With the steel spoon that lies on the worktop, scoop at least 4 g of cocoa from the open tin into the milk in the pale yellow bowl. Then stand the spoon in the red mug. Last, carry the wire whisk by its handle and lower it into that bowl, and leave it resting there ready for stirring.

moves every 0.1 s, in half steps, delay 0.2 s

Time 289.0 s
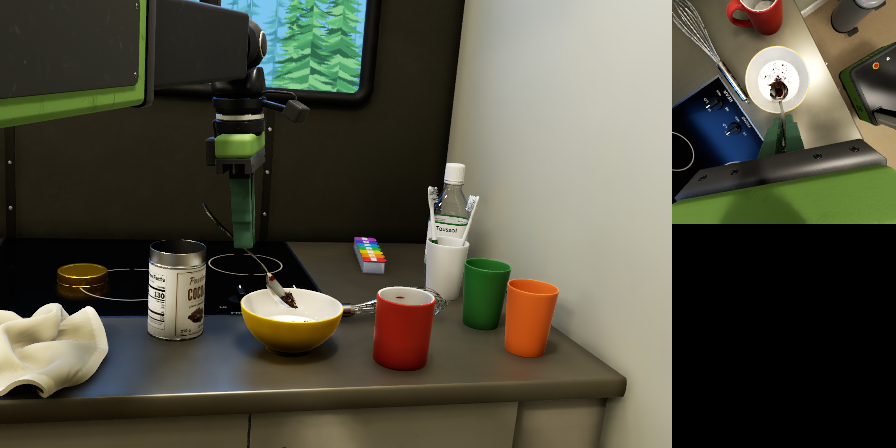C513 R477569504506600500495500400008e470502480

R537480498502500545500
R537472498502500545500
R540466498504500544500
R540460498504500544500
R540454498502500542500
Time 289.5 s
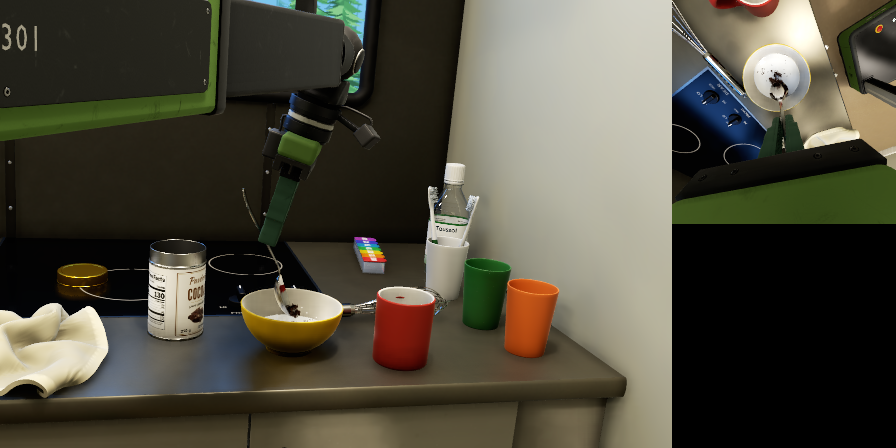C513 R484566504470595502494500400008e498502479

R538450496502500542500
R534450497502500537500
R528456497503500531500
R518466499500500523500
R513478499500500514500
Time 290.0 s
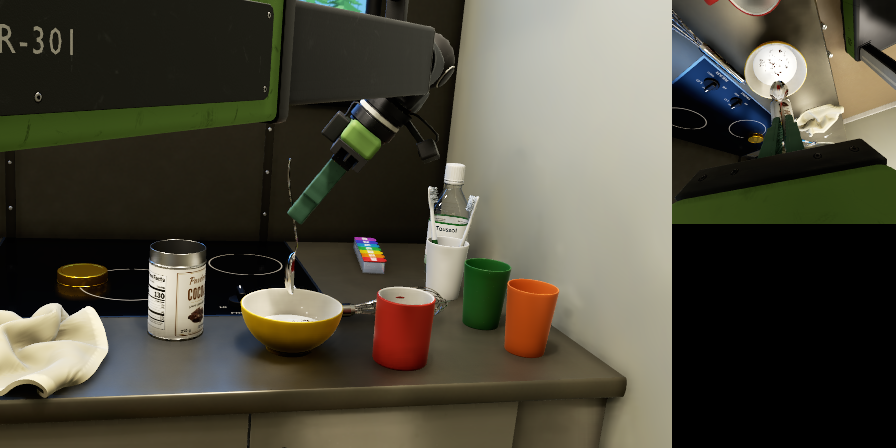C513 R493556503441581504494501400008e523502478

R506488500
hold
hold
R500500500500500500500
hold
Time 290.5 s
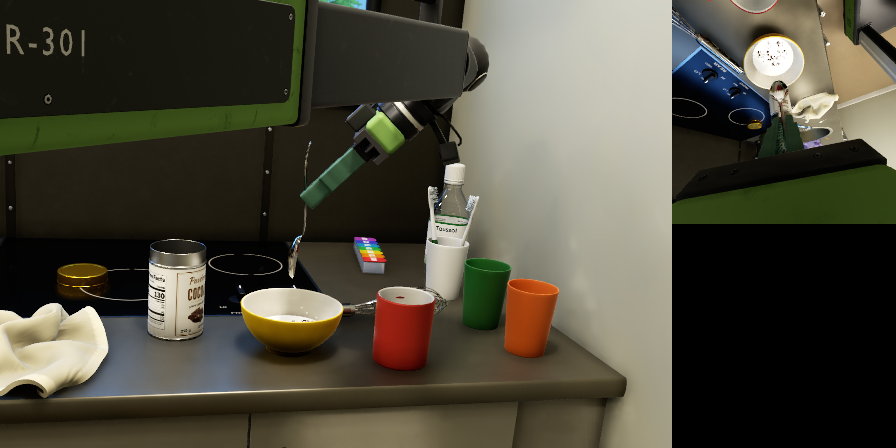C513 R496551503432573504494500400008e531502478

hold
R497504500500500497500
R494508500500500494500
R489518500499500487500
R482526501499500482500
